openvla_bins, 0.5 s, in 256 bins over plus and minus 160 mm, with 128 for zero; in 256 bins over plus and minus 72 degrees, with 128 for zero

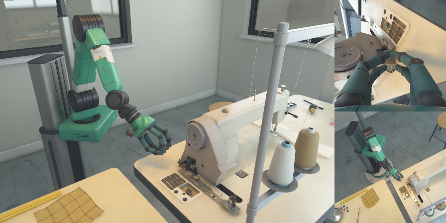R -13 137 952, 69 72 -5, -61 62 50, 0, tips 18 -6 146, 18 7 146, -18 17 147, -18 -15 146. Camera 601, -1 -91 -42

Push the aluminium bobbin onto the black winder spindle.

141 171 86 128 160 103 0 128 128 128 128 128 128 128 128 128 128 128 128
